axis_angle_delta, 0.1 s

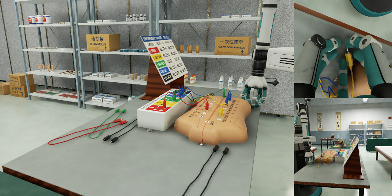R 392 40 20, -2 8 -100, -24 97 9, 38, tips 0 -20 147, 19 -6 147, 18 25 146, -18 25 147, -20 -7 147. Base. Camera -565 947 395, 91 -31 -27, -32 -95 -1

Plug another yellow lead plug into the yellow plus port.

position: 0.0 0.0 -0.1; gripper: 3.8; thumb: 0.0 0.0 0.0; index: 0.0 0.0 0.0; middle: 0.0 0.0 0.0; ring: 0.0 0.0 0.0; little: 0.0 0.0 0.0
base: 0.0 0.0 0.0
